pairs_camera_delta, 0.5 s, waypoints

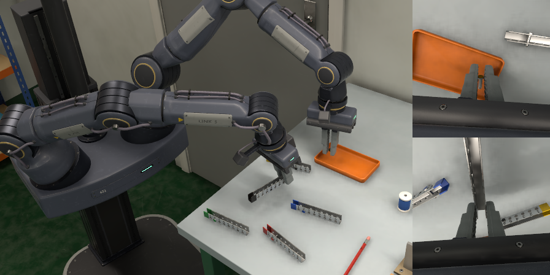R 191 94 1314, 32 66 68, -56 -45 70, 14. L 313 30 1378, 7 84 54, -88 -20 43, 9. Camera 945, -12 -78 -61

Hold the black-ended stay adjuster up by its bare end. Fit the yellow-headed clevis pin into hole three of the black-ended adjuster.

R: position x=-34 y=+3 z=-22 rotation rx=-9.0 ry=-28.5 rz=-20.7 grip=-14 | L: position x=-54 y=+4 z=-19 rotation rx=-2.1 ry=+10.1 rz=+9.4 grip=-8
